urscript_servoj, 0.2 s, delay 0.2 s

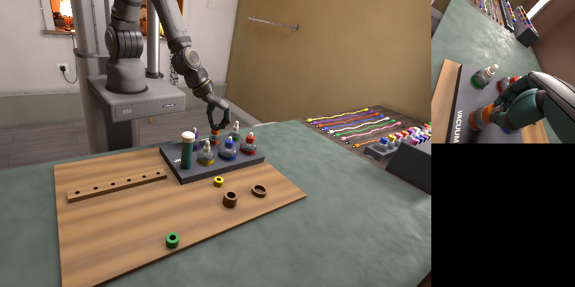R joints -5 13 10 134 88 19 -118, 404 160 838, 2 1 -100, 67 75 2, 9, tips 12 27 104, 17 48 104, 4 48 104. Torso joints 497. Base. Camera 919 -292 1177, -64 57 -51, 60 79 13
servoj([-0.0810, 0.2336, 0.1663, 2.3326, 1.5396, 0.3232, -2.0522])
rq_move(228)
set_thumb([0.012, 0.027, 0.104])
set_index([0.017, 0.048, 0.104])
set_middle([0.004, 0.048, 0.104])
set_torso([0.497])
set_base([0.000, 0.000, 0.0000])

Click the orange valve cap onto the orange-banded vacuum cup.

servoj([-0.0892, 0.2168, 0.1573, 2.3327, 1.4447, 0.3216, -1.9546])
rq_move(255)
set_thumb([0.013, 0.037, 0.102])
set_index([0.017, 0.043, 0.103])
set_torso([0.495])
set_base([0.000, 0.000, -0.0001])
